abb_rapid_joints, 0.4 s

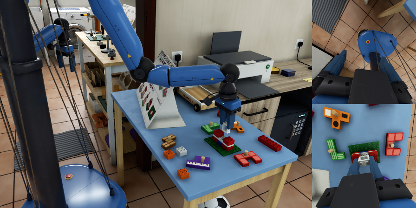R joints 63 22 77 6 -92 -38, 341 -665 108, 16 -7 -99, -41 -91 0, 31. L joints 2 -33 145 0 -112 -2, 223 221 173, 0 0 -100, 0 -100 0, 94. Torso joints 713. Base. Camera -544 -950 631, 72 53 -45, 60 -80 3
T_ROB_R: MoveAbsJ [62.5,22.0,77.3,6.1,-91.5,-38.0], vmax, fine, tool0;
T_ROB_R: g_MoveTo 30.6;
T_ROB_L: MoveAbsJ [2.4,-32.7,144.9,0.0,-112.1,-2.4], vmax, fine, tool0;
T_ROB_L: g_MoveTo 94.0;
Set_torso [712.5];
Set_base [0.0,0.0,0.0];

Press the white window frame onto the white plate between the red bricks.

T_ROB_R: MoveAbsJ [62.5,22.1,75.4,6.0,-89.6,-36.4], vmax, fine, tool0;
T_ROB_R: g_MoveTo 0.0;
T_ROB_L: MoveAbsJ [2.4,-32.7,144.8,0.0,-112.1,-2.4], vmax, fine, tool0;
Set_base [-0.1,0.1,0.0];
